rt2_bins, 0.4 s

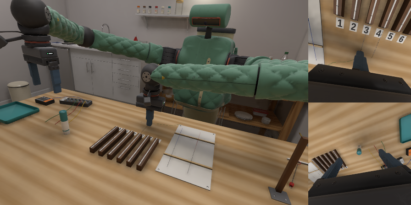R 874 -294 202, 0 0 -100, 0 -100 0, 110. L 615 -47 27, 0 1 -100, 16 -99 -1, 0. Camera 1138 262 382, -80 -45 -39, -51 86 7

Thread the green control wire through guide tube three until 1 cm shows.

0 128 128 128 128 128 128 0 130 127 127 128 128 128 255
